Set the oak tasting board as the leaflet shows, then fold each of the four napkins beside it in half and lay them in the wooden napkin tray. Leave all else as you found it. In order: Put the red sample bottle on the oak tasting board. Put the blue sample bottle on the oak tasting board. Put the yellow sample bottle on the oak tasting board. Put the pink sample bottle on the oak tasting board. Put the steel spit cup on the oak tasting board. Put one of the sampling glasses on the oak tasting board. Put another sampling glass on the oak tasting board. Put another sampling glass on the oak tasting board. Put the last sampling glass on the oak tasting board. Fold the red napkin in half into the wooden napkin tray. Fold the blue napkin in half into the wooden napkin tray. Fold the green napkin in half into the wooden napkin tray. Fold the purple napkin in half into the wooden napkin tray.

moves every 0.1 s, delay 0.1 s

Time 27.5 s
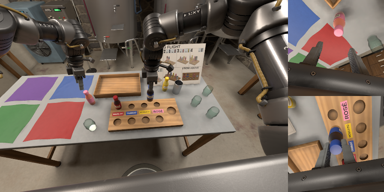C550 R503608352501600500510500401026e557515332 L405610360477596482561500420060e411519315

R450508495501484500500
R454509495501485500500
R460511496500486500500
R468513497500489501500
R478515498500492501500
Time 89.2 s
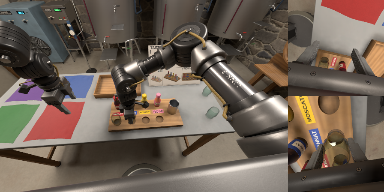C550 R480638323500600499512499401054e533540334 L413605322500600500488500599076e367515286

R500505499
R500505500
R500505500
R500505500
R500505500
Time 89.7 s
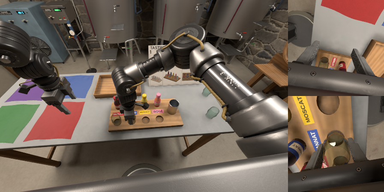C550 R480640323500600499512499401054e533542334 L413605322500600500488500599076e367515286

R500505500
R501505500
R501506500
R501506500
R500505499
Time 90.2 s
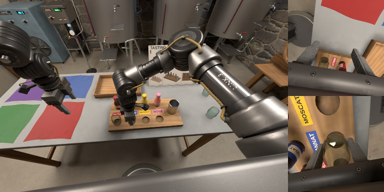C550 R480643323500600499512499401054e533543334 L413605322500600500488500599076e367515286

R500504500
R500500500
hold
hold
hold
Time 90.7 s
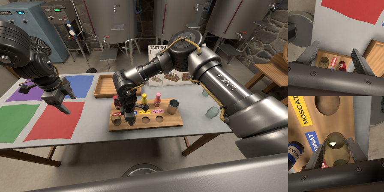C550 R480644323500600499512499401054e532544334 L413605322500600500488500599076e367515286

hold
hold
R500500500500500500524
hold
hold
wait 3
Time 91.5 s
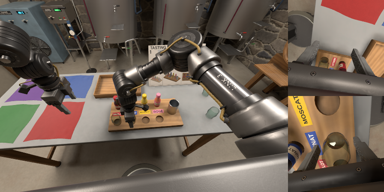C550 R480644323500600499512499401078e532544334 L413605322500600500488500599076e367515286

R500496500
R500492500
R500486500
R501480499
R500472499
R500467500
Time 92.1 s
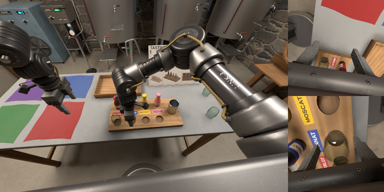C550 R480637323500600499512499401078e534539334 L413605322500600500488500599076e367515286

R501464500
R503464500
R509469501
R517475501e517478499
R528483502
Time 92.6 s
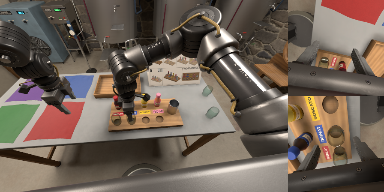C550 R482621323500600500512500401078e539527333 L413605322500600500488500599076e367515286

R537489503
R546495504
R551499505
R553501505
R554501505e550497499
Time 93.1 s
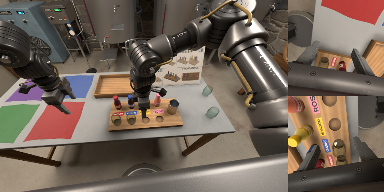C550 R500617325499600500512500401078e555524335 L413605322500600500488500599076e367516286

R554501505
R552501505
R553501505
R553501505
R554501505
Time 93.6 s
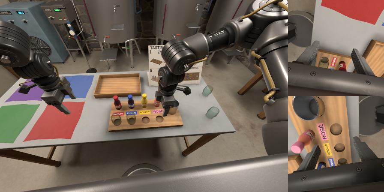C550 R526618327499600499512500401078e582524334 L413605322500600500488500599076e367515286

R553501505e552501482
R553500505
R552501504501500499500
R553501505
R553501505
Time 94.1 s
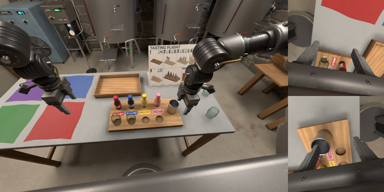C550 R552619330500600500513500401078e608526324 L413605322500600500488500599076e367516286

R554501505
R553501505e543506466
R553501505e539507465
R552501505e536508465
R552501505e532510466
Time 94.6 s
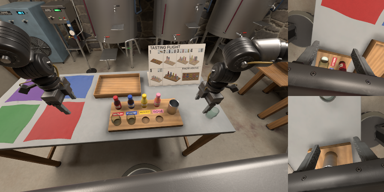C550 R580619333500600500513500401078e633531305 L413604322500600500488500599076e367515286

R550500505
R544501504
R536501503
R525500502
R516500502
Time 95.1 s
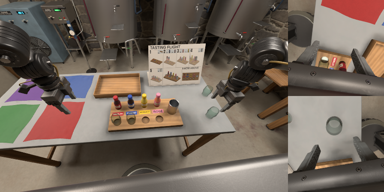C550 R600619334500600500513500401078e642535294 L413604322500600500488500599076e367515286

R508500501
hold
R500499500500501500500
hold
hold
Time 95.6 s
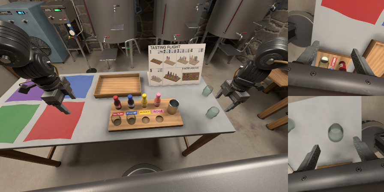C550 R605619335500600500512500401078e644536292 L413604322500600500488500599076e367515286

R499502500
R499505500
R500509500
R500513500
R500518500
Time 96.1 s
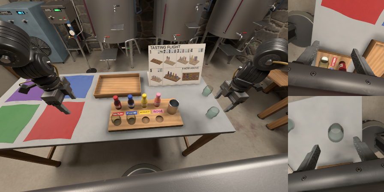C550 R605621335500600500512500401078e644537292 L413604322500600500488500599076e367515286

R499522500
R500524500
R500524500e499506504
R500524500
R499524500
